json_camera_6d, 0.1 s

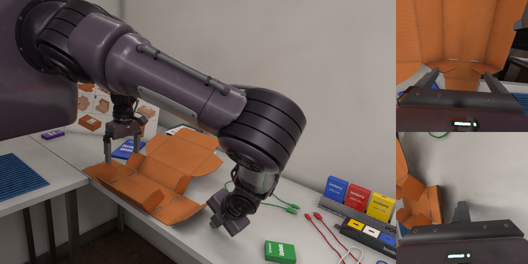R 47 258 901, -32 53 79, 60 76 -26, 0. L -258 76 1096, -9 93 35, -62 22 -75, 110. Base. Camera 1387, 8 -93 -37
{"right": {"position": [0.047, 0.258, 0.901], "rotation": [0.735, -0.387, 0.557, 0.599, 0.756, -0.265], "gripper": 0.000}, "left": {"position": [-0.258, 0.076, 1.096], "rotation": [0.775, 0.289, -0.561, -0.624, 0.218, -0.750], "gripper": 0.110}, "base": [0.000, 0.000, 0.000]}

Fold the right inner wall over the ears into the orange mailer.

{"right": {"position": [0.048, 0.258, 0.902], "rotation": [0.735, -0.387, 0.557, 0.599, 0.756, -0.265], "gripper": 0.000}, "left": {"position": [-0.263, 0.087, 1.095], "rotation": [0.776, 0.287, -0.562, -0.626, 0.235, -0.744], "gripper": 0.096}, "base": [0.000, 0.000, 0.000]}
